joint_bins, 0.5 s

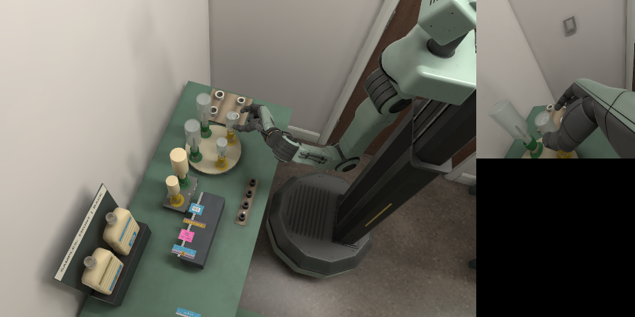R joints -32 -4 136 -65 -102 115, 507 6 209, 82 -11 -57, -13 -99 1, 36, tips 20 18 149, 20 94 150, 8 52 85, -13 50 74. Torso joints 574. Base. Camera 376 775 1361, 7 -46 -88, -97 -25 5

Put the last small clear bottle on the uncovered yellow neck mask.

123 136 142 120 116 109 81 128 129 128 128 128 128 129 128 130 128 127 130 128 128 128 128
